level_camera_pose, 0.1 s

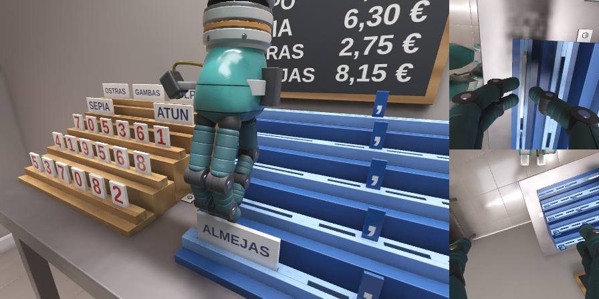R 308 -198 43, 0 100 0, -71 0 71, 126, tips 0 -75 146, 12 74 147, -12 74 147. L 6 125 205, -3 100 -4, 49 5 87, 11, tips 0 14 145, 12 -14 146, -12 -14 147. Base. Head 45 19. Camera 219, 0 32 95, 100 0 0
R577451261500600500429500571126t500500500i500500500m500500500 L501531301497600496549505587011t500500500i500500500m500500500 B500500500 E500500

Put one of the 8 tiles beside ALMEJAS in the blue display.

L495525307499600500549500587012
